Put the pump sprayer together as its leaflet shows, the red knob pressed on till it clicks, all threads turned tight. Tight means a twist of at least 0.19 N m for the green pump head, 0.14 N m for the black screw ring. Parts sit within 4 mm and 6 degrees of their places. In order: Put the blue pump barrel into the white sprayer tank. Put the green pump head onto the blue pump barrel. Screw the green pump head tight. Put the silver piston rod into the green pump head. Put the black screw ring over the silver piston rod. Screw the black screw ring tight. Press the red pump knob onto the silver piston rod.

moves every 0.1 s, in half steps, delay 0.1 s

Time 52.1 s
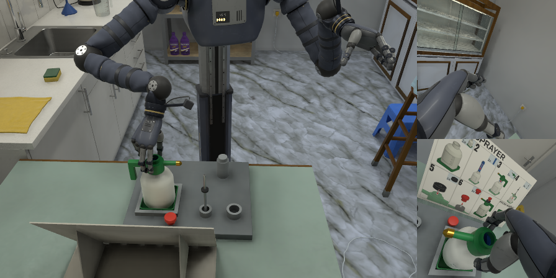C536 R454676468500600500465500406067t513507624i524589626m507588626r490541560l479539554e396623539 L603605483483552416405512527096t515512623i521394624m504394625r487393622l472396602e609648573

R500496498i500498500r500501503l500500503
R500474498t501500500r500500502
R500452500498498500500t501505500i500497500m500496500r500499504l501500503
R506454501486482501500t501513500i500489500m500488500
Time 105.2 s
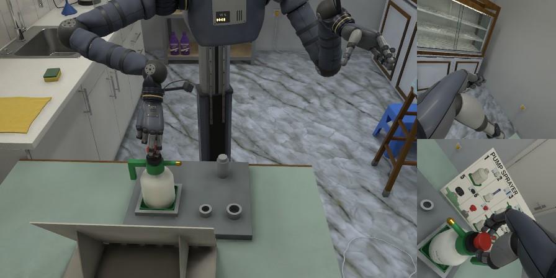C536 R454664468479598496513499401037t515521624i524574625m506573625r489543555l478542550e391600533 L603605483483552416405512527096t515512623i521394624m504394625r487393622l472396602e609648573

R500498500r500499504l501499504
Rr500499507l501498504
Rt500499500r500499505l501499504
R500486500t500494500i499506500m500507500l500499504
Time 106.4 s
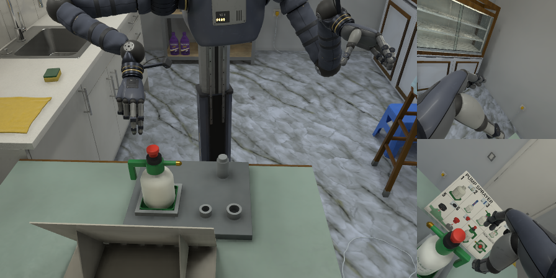C536 R440646477494595470514472405070t515504624i523589625m506589625r490541566l479539559e376581562 L602605483483552416405512527096t515512623i521394624m504394625r487393622l472396602e609648573

R458522525498500502500
R476522513
hold
hold
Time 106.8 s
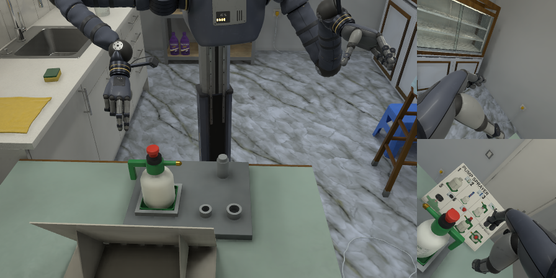C536 R431650482492595470515471405070t515504624i523589625m506589625r490541566l479539559e376577568 L603605483483552416405512527096t515512623i521394624m504394625r487393622l472396602e609648573

hold
hold
hold
hold
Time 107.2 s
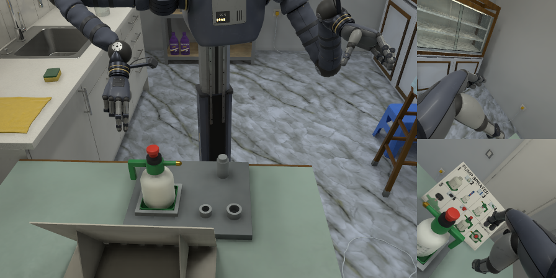C536 R431650482492595470515472405070t515504624i523589625m506589625r490541566l479539559e376578568 L603605483483552416405512527096t515512623i521394624m504394625r487393622l472396602e609648573

hold
hold
hold
hold
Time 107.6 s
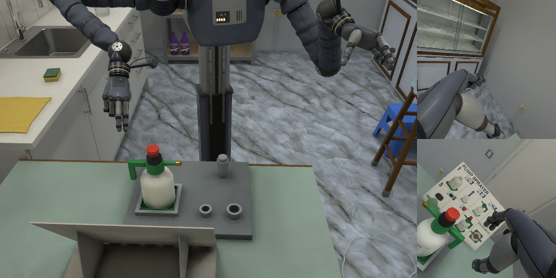C536 R431650482492595470515472405070t515504624i523589625m506589625r490541566l479539559e376578568 L603605483483552416405512527096t515512623i521394624m504394625r487393622l472396602e609648573

hold
hold
hold
hold
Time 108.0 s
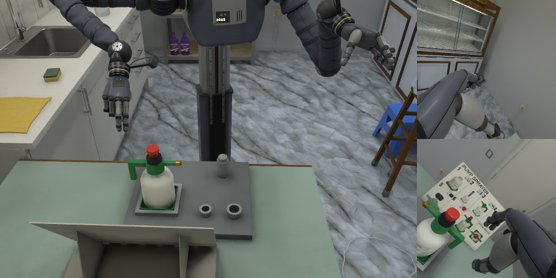C536 R431650482492595470515472405070t515504624i523589625m506589625r490541566l479539559e376578568 L603605483483552416405512527096t515512623i521394624m504394625r487393622l472396602e609648573

done
